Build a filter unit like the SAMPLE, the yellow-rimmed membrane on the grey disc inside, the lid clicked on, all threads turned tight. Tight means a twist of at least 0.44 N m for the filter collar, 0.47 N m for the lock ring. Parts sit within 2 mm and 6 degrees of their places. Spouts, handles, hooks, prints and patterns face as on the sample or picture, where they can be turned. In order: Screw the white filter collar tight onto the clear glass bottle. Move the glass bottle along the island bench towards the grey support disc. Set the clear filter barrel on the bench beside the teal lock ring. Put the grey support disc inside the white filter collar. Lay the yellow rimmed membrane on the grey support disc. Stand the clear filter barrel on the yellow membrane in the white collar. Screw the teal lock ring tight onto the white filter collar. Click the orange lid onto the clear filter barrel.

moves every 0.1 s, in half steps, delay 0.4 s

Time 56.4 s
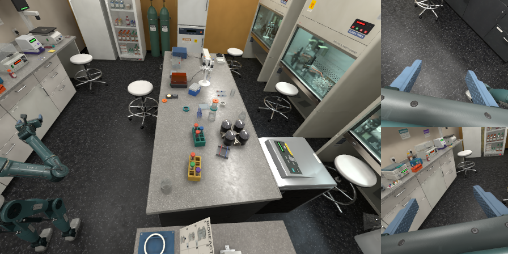C547 R235710452445521581583500556100e315735362 L140704432551571549570500428080e074672339

B508500500
hold
B502500500
B504500499
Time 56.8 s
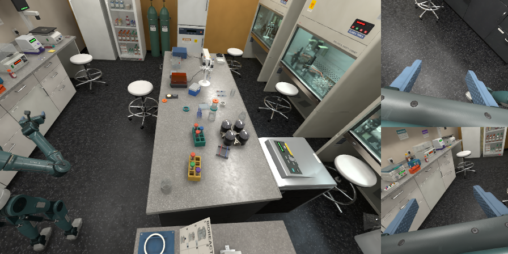C547 R235710460445521581583500556100e315735371 L139704441551571549569500428080e074672349

B509500499
B514501500
B519501500
B524502500
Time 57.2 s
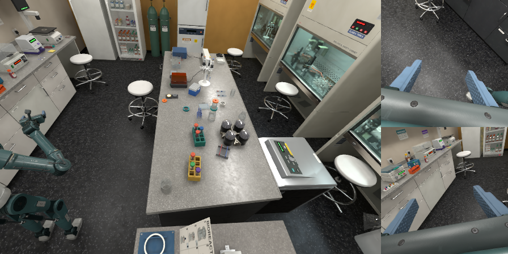C547 R235710461445521581583500556100e314735372 L139704442551571549569500428080e073672350

B528502499
B532502499
B536502499
B541502499
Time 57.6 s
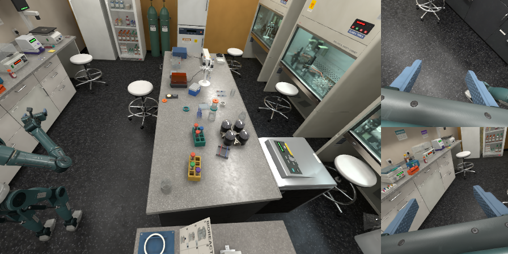C547 R234710467445521581583500556100e313735377 L138704448551571549569500428080e072672356

B544503499
B548503499
B551503499
B555503499
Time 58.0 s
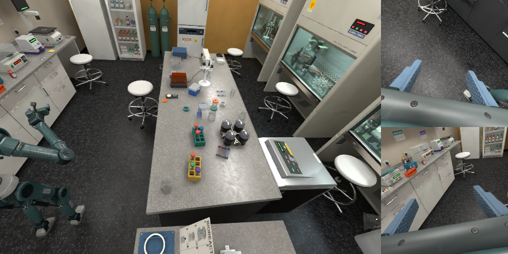C547 R231710482446521581583500556100e310735391 L135704463551571549569500428080e069672370

B557504499
B561504498
B564504498
B566504499
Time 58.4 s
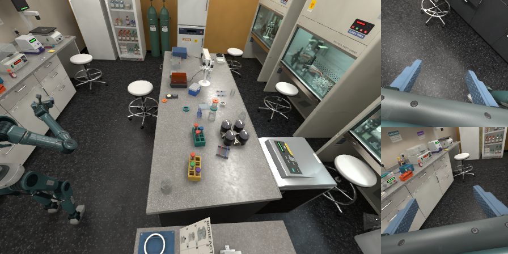C547 R227710503446521581583500555100e306735411 L131704485551571549569500427080e065672391

B568504499
B569504498
B571505498
B573505498
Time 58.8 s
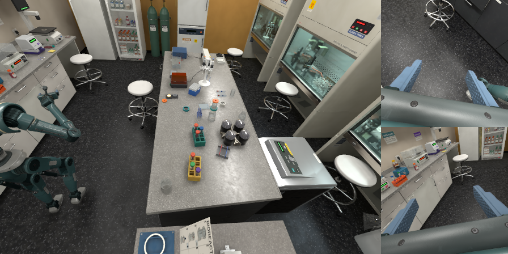C547 R221710529446521582584500555100e300735436 L125704512551571548568500427080e059672417

B574505499
B574504499
B573504498
B573505498
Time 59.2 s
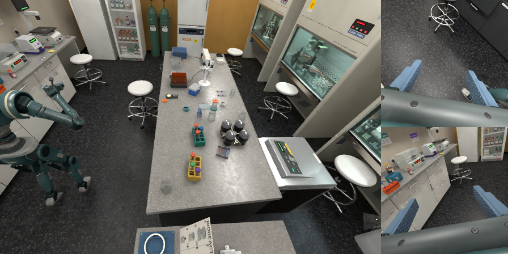C547 R216710559447521582584500555100e294735466 L119704542552571548568500427080e053672448

B574505498
B573505498
B573504498
B572504499
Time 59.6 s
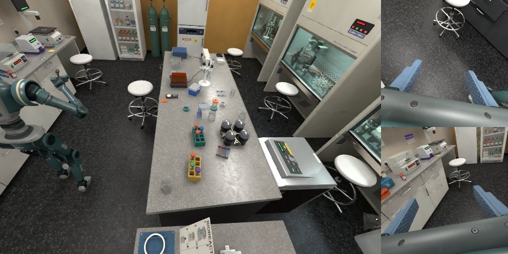C547 R210710591447521582584500554100e288735497 L114704575552571548568500426080e046672481

B570504499
B568505498
B565504498
B563504499
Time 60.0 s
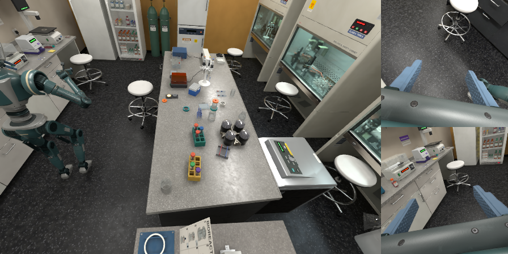C547 R204710623447521583584500554100e282735528 L108704607552571547567500426080e040672513

B561504499
B559504499
B555503499
B552503499
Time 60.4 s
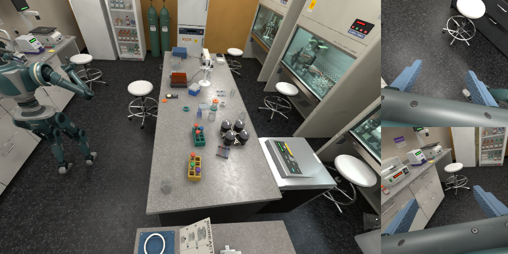C547 R199710652448521583585500553100e276735557 L102704636552571547567500426080e034672543

B548503498
B544503498
B541503499
B537502500
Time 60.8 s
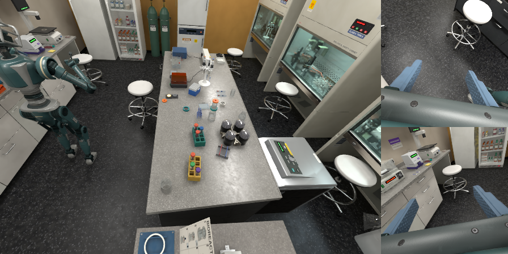C547 R194710677448521583585500553100e271735583 L098704661553571547567500426080e030672569

B532502500
B528502499
B523502499
B519501499
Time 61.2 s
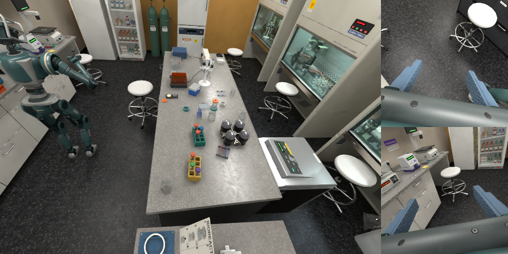C547 R191710696448521583585500553100e268735602 L095704680553571547566500425080e026672589

B514501500
B509500500
B504500500
hold
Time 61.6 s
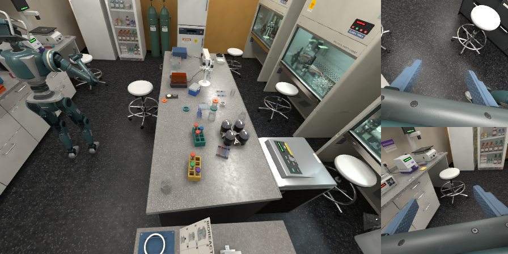C547 R189710707449521583585500553100e265735614 L093704692553571547566500425080e024672602

hold
hold
hold
hold
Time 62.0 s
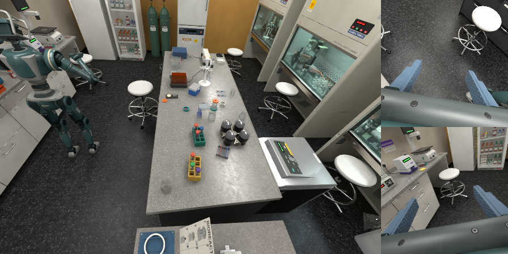C547 R189710710449521583585500552100e265735618 L092704695553571547566500425080e023672607

B503500499
B507501498
B512502496
B517502495
B522502493
B527503492
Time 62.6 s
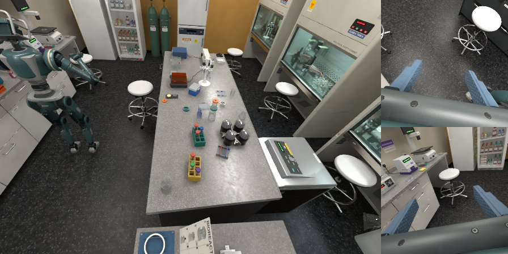C547 R189710710449521583585500552100e265735618 L093704695553571547566500425080e023672607

B531504490
B535504489
B540504488
B544505487
